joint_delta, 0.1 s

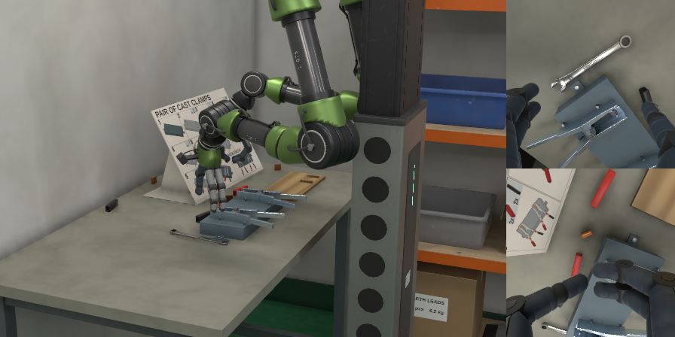R joints -7 -22 124 13 -64 159, 377 -160 929, 0 -1 -100, -90 -44 0, 4, tips 0 -11 129, 12 10 131, -12 10 131. L joints -22 -28 124 15 -57 156, 322 95 907, 2 -1 -100, 74 -68 2, 117, tips 0 68 146, 12 -66 147, -12 -66 147. Torso joints 739. Base. Camera -558 1832 1549, 38 -88 -28, -92 -40 0

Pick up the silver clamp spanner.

R500500500500500500501t500500500i500500500m500499500 L534519490595433313484t500490499i500510499m500509499 B500500500
